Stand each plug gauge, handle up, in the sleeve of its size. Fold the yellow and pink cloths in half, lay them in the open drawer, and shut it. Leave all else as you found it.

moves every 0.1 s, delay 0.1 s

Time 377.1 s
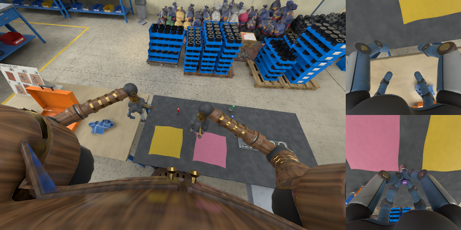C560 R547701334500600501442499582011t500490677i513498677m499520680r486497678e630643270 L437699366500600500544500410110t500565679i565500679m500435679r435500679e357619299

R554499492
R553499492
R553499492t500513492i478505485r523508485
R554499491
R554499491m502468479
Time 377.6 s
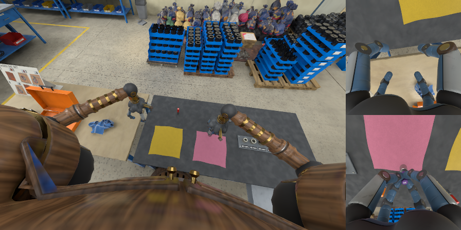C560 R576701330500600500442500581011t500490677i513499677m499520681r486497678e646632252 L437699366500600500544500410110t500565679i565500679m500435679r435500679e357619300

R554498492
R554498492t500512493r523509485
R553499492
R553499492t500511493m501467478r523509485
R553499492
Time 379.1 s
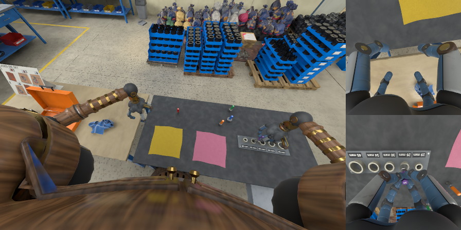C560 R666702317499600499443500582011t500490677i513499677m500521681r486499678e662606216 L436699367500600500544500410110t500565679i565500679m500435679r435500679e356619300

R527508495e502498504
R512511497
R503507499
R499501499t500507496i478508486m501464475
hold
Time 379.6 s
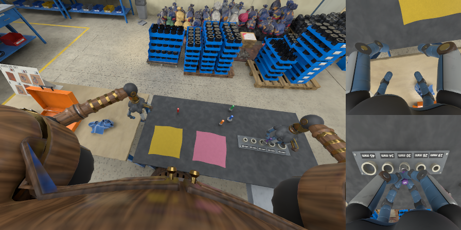C560 R680706315499600499443500582011t500490678i513499678m500521681r486499678e662606217 L436699367500600500544500410110t500565679i565500679m500435679r435500679e356618300

hold
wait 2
Rt500506496i478509486m500463474
R497497500
hold
hold
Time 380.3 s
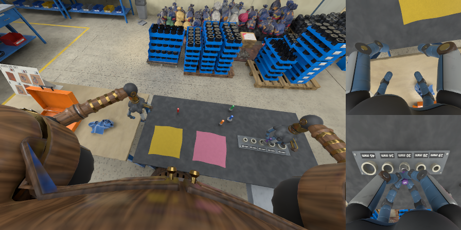C560 R679706315500600499443500582011t500490677i513499678m500521681r486499678e662606216 L436699367499600500544500410110t500565679i565500679m500435679r435500679e356618300

hold
R499499500t500506497
R498499502
R497500504
R496500505
R497501503
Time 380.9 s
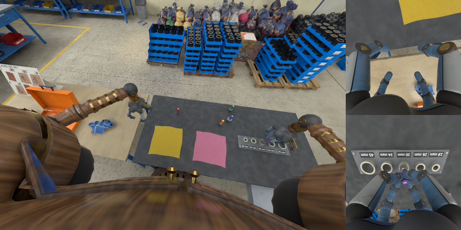C560 R679706316500600499443500582011t500490678i513499678m500521681r486499678e662606218 L436699367500600500544500410110t500565679i565500679m500435679r435500679e356618300

R498503500
R499504498t500505497
R499504499
R499503499
R499503499
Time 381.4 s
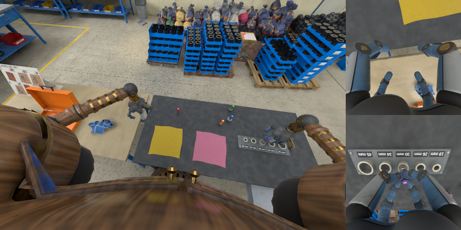C560 R678709317500600499443500582011t500490677i513499678m500521681r486499678e662608219 L436699367500600500544500410110t500565679i565500679m500435679r435500679e356618300

R499503499
R499504500
R498504500
R498505500
R498507500
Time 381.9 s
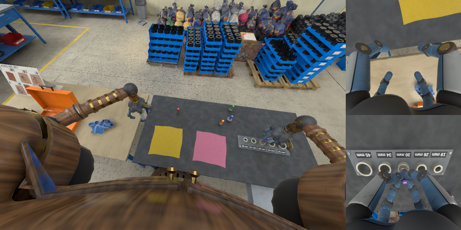C560 R679711317500600499443501582011t500490678i513499678m500520680r486499678e661609220 L436699367500600500544500410110t500565679i565500679m500435679r435500679e357619300

R498508500
R499497500
hold
R498496501i478510485
hold
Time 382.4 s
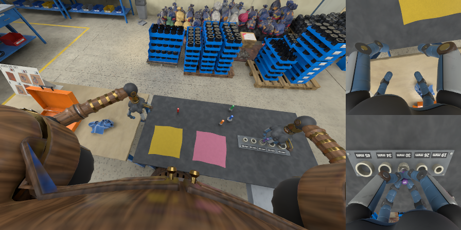C560 R679712317500600499443501582011t500489678i514499678m500520680r486498678e661609219 L436699367499600500544500410110t500565679i565500679m500435679r435500679e356619300

hold
hold
R498496501
R498494501t500505497
R498492501
R498489501
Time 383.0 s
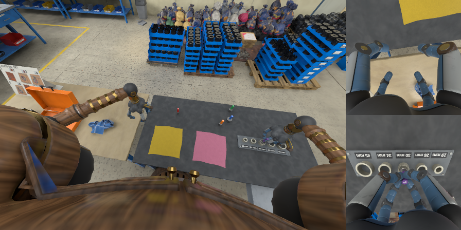C560 R678712317500600499443501582012t500489678i514499678m500520680r486498678e661609219 L436699367499600500544500410110t500565679i565500679m500435679r435500679e356618300

R498488501
R498490500
R499492500r523510485
R499493500
R499493499
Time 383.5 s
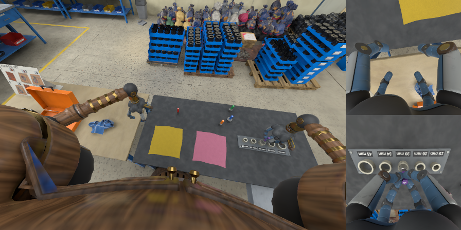C560 R679708317500600499443501582011t500489678i513499678m500520680r486498678e662608219 L436699367500600500544500410110t500565679i565500679m500435679r435500679e356618300

R499494499
R499498499
R498502499
R498504499
R499505499
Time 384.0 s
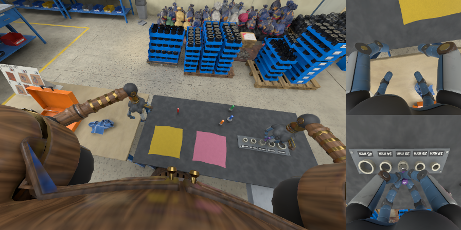C560 R678708317500600499443500582011t500489678i513499678m500520680r486498678e662608219 L436699367500600500544500410110t500565679i565500679m500435679r435500679e356618300

R499504500
R499504500
R499504499
R498503499
R498504500
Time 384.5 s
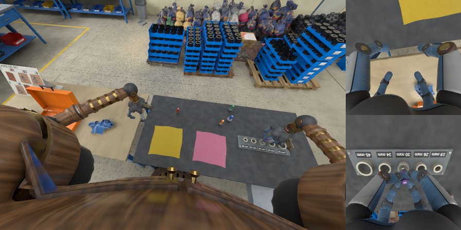C560 R679711317500600499443501582011t500489678i513499677m500520680r486498678e661609219 L436699367500600500544500410110t500565679i565500679m500435679r435500679e356618300

R498505500
R499498499
R499497500
hold
hold
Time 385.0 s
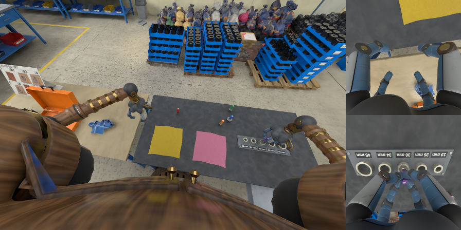C560 R679711317500600499443501582011t500489678i514499677m500520680r486498678e661610219 L436699367500600500544500410110t500565679i565500679m500435679r435500679e356619300

hold
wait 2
R498496500
R498494500
R498492500
R498490500
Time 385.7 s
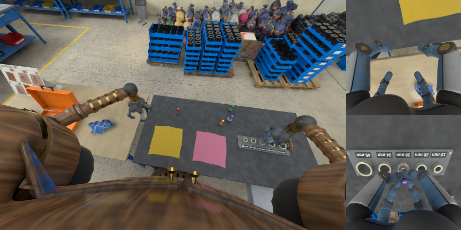C560 R678711317500600499443501582012t500489678i514499677m500520680r486498678e660610219 L436699367499600500544500410110t500565679i565500679m500435679r435500679e356618300

R498490500
R499492499
R500493499
R500493499
R499496499
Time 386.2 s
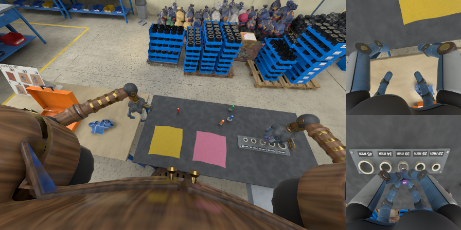C560 R679707317500600499443501582012t500489678i513499677m500520680r486498678e661608218 L436699367500600500544500410110t500565679i565500679m500435679r435500679e356618300

R499501499
R499504499
R499504500
R499504500
R498504499
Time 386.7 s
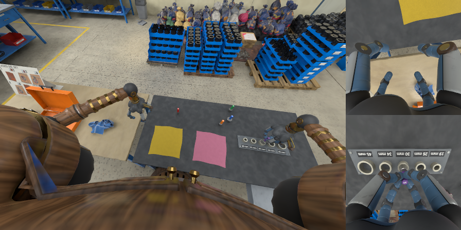C560 R679709317500600499443501582012t500489678i513499677m500520680r486498678e661609219 L436699367500600500544500410110t500565679i565500679m500435679r435500679e356619300

R498503499
R499503499
R498504499
R498505500
R499505500
